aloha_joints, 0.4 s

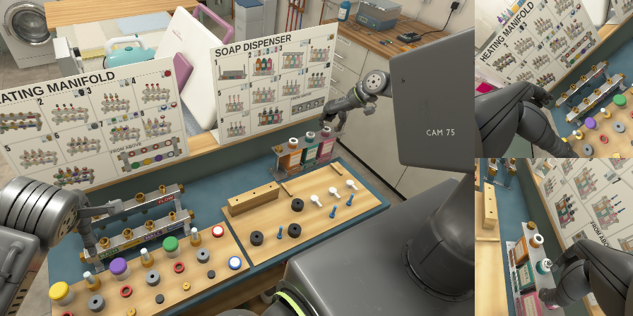R joints 95 66 -110 79 120 -45 -42, 573 -374 190, 1 0 -100, 75 66 1, 19, tips 13 17 104, 13 60 105, 5 37 62, -9 34 55, -18 33 50. L joints 137 96 -116 134 78 -79 39, 401 347 332, 0 0 -100, -100 0 0, 81, tips 13 10 103, 18 -89 104, 3 -90 105, -11 -90 102, -24 -88 86. Torso joints 829. Base. Camera 17 250 794, 64 -33 -69, -45 -89 1
[2.393, 1.679, -2.030, 2.342, 1.355, -1.382, 0.688, 1.00, 0.013, 0.010, 0.103, 0.018, -0.089, 0.104, 0.003, -0.090, 0.105, -0.011, -0.090, 0.102, -0.024, -0.088, 0.086, 1.666, 1.144, -1.912, 1.371, 2.092, -0.789, -0.735, 0.23, 0.013, 0.017, 0.104, 0.013, 0.060, 0.105, 0.005, 0.037, 0.062, -0.009, 0.034, 0.055, -0.018, 0.033, 0.050, 0.829, 0.000, 0.000, 0.000]

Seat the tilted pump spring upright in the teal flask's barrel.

[2.393, 1.680, -2.030, 2.342, 1.356, -1.382, 0.687, 1.00, 0.013, 0.010, 0.103, 0.018, -0.089, 0.104, 0.003, -0.090, 0.105, -0.011, -0.090, 0.102, -0.024, -0.088, 0.086, 1.551, 0.980, -1.781, 1.096, 2.272, -1.032, -1.183, 0.24, 0.013, 0.017, 0.105, 0.013, 0.061, 0.105, 0.005, 0.037, 0.063, -0.009, 0.034, 0.055, -0.017, 0.033, 0.050, 0.829, 0.000, 0.000, 0.000]
